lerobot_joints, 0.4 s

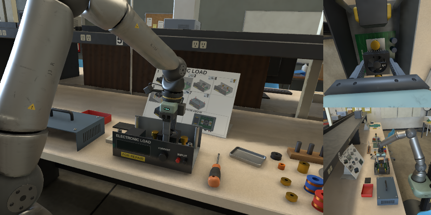R joints 14 16 -14 107 5 58 -119, 456 -199 83, 0 0 -100, 100 -1 0, 67. Torso joints 442. Base. Camera -194 -362 388, 91 28 -30, 31 -95 6
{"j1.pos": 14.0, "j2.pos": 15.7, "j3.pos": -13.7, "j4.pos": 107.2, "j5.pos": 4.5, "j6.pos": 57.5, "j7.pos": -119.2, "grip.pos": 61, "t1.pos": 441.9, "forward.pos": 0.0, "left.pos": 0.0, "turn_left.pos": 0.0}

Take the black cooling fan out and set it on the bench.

{"j1.pos": 10.6, "j2.pos": 9.1, "j3.pos": -12.5, "j4.pos": 108.2, "j5.pos": 2.3, "j6.pos": 63.0, "j7.pos": -113.6, "grip.pos": 52, "t1.pos": 441.9, "forward.pos": -0.1, "left.pos": 0.0, "turn_left.pos": 0.0}
